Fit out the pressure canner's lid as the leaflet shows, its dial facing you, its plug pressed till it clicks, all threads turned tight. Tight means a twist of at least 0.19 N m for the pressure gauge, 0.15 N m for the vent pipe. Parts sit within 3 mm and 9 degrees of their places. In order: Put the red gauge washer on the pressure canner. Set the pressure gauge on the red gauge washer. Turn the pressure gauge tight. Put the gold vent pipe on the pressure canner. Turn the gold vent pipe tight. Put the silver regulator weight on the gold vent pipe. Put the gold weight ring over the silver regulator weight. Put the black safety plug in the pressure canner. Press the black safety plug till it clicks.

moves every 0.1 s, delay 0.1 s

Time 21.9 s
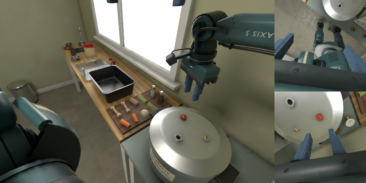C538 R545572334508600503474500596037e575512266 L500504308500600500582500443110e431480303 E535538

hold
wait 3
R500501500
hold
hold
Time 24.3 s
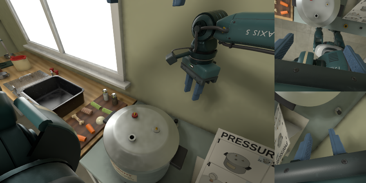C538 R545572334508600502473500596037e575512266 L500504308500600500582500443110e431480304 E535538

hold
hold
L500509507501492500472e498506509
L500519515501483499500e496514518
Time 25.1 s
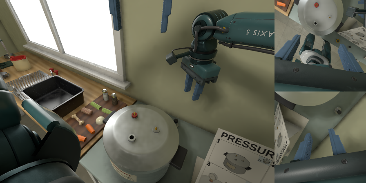C538 R545572334508600502473500596037e575512265 L500518320502600503599499485082e428486311 E535538

L500542535502460496500e492521517
L499542536502460496500e492522516
L499541535502460496500e494521514
L499542535501460495500e495524516
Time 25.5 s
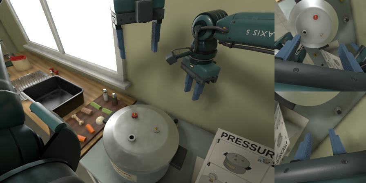C538 R545572334508600502473500596037e575512265 L500537335504600507590493543082e425496319 E535538

L500542534501460494500
L500542535501460494500
L499542535501460494500e499522512
L499541535500461493500e499527514
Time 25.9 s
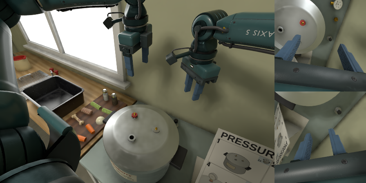C538 R545572334508600502473500596037e575512266 L500558353507599512541486590082e423507326 E535538

L499542535500461493500e500525513
L499542534500460493500
L500542534500460492500e504521510
L500541534500462492500e505522510
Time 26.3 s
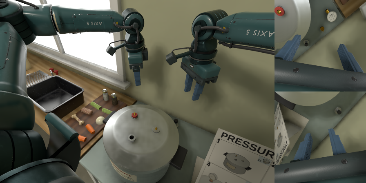C538 R545573334508600503473500596037e575512265 L499574366509598515489486598082e424515330 E535538

L499542533500463492500e507518509
L499544532500464491500
L500545529499467492500e509522509
L500547527499470492500e510525509
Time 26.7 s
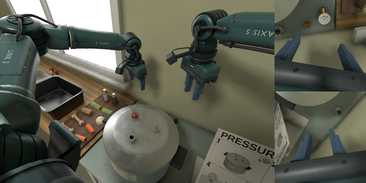C538 R545572334508600503473500596037e575512265 L499593380511597520437491577082e427523334 E535538

L500549523499476493500e512522508
L500551518500481495500
L500551510500488497500
L501552504500495498500
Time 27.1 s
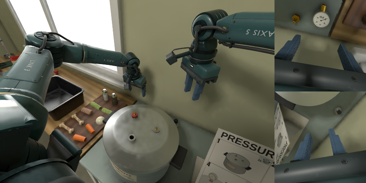C538 R545572334508600502473500596037e575512265 L499615389512597522414499552082e433534338 E535538

L501549501
L501543500
L501533500
L500522500
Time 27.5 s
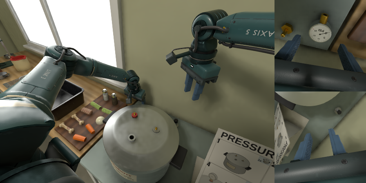C538 R545572334508600502473500596037e575512265 L499636390513597522413500550082e439544340 E535538

L500511499
hold
hold
hold
L503504505
